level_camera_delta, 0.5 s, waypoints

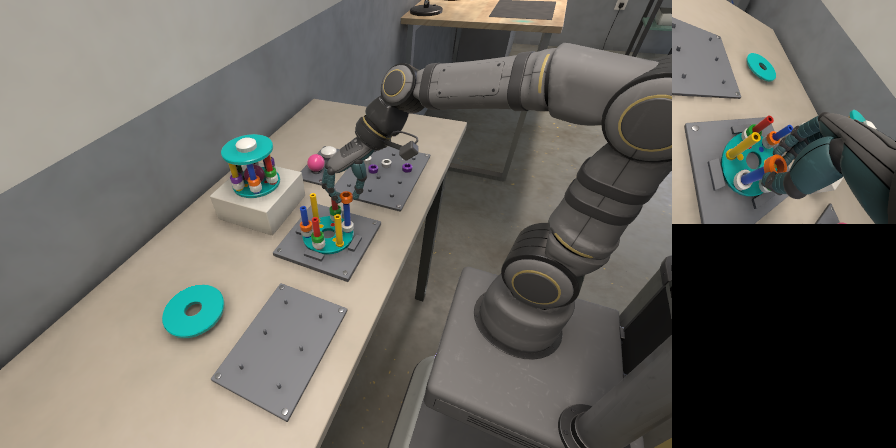R -10 428 533, 0 100 0, -100 0 -9, 19, tips 13 23 105, 18 55 105, 3 54 105. Base. Camera 545, -5 68 73, 100 7 0

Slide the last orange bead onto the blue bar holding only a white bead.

R500519501500500500485t500505499i500497499m501497499 B500500500
